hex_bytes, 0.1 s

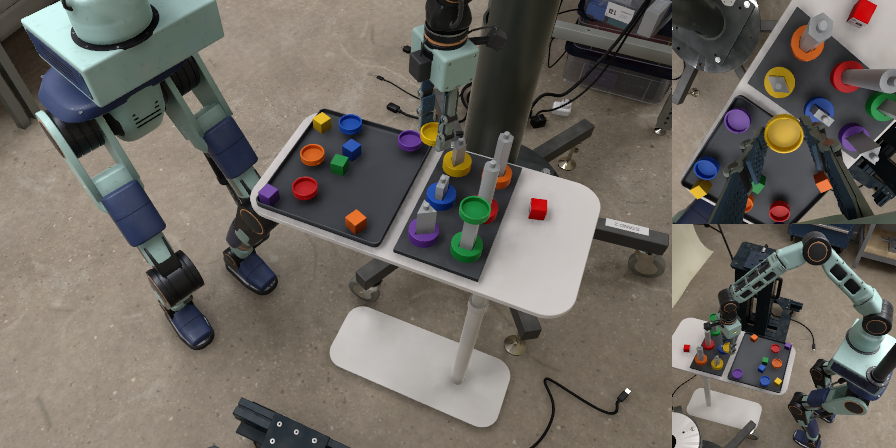R 132 691 732, 0 100 0, 43 0 -90, 45. Base. Camera 1519, -4 79 61, 100 6 0

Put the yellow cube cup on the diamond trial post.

8BB8167D3800800800BCD800800800
